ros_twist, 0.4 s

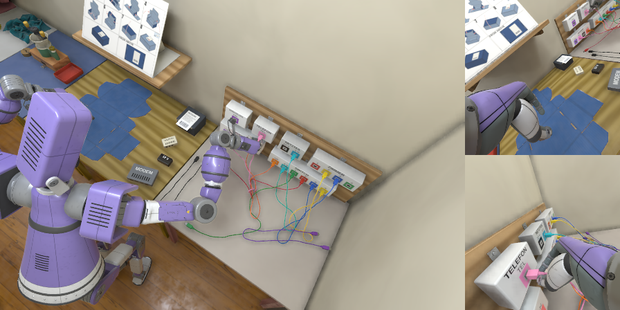R 557 -620 233, 73 -29 -62, -37 -93 0, 0, tips 13 39 123, 16 59 126, 6 43 68, -10 41 60. L 456 220 265, 0 -1 -100, -82 57 -1, 15, tips 15 -25 124, 15 -68 125, 6 -43 75, -10 -40 67. Base. Camera -157 -547 1251, 51 2 -86, 21 -97 10

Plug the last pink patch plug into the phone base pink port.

right_twist: {linear: {x: 0.013, y: 0.003, z: -0.001}, angular: {x: 0.00, y: 0.00, z: 0.00}}
right_gripper: {position: 0.000}
right_thumb: {thumb_x: 0.002, thumb_y: 0.024, thumb_z: -0.007}
right_index: {index_x: 0.004, index_y: -0.021, index_z: -0.009}
right_middle: {middle_x: 0.000, middle_y: 0.000, middle_z: -0.004}
right_ring: {ring_x: 0.000, ring_y: 0.000, ring_z: -0.002}
left_twist: {linear: {x: 0.000, y: 0.000, z: 0.000}, angular: {x: 0.00, y: 0.00, z: 0.00}}
left_gripper: {position: 0.016}
left_thumb: {thumb_x: 0.000, thumb_y: 0.000, thumb_z: 0.000}
left_index: {index_x: 0.000, index_y: 0.000, index_z: 0.000}
left_middle: {middle_x: 0.000, middle_y: 0.000, middle_z: 0.000}
left_ring: {ring_x: 0.000, ring_y: 0.000, ring_z: 0.000}
cmd_vel: {linear: {x: 0.000, y: 0.000}, angular: {z: 0.000}}
